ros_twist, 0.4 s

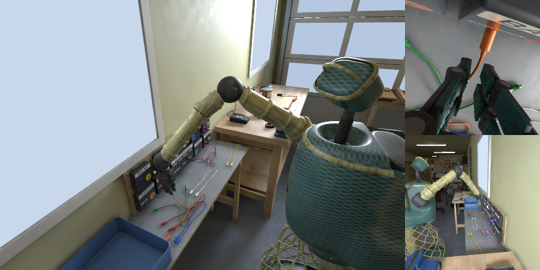R 799 -11 74, 0 -20 -98, -22 -95 20, 16. Base. Camera 325 843 942, 27 -84 -48, -96 -29 -2

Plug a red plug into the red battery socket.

twist: {linear: {x: -0.085, y: 0.134, z: 0.023}, angular: {x: 0.21, y: 0.01, z: 0.99}}
gripper: {position: 0.054}
cmd_vel: {linear: {x: 0.000, y: 0.000}, angular: {z: 0.000}}
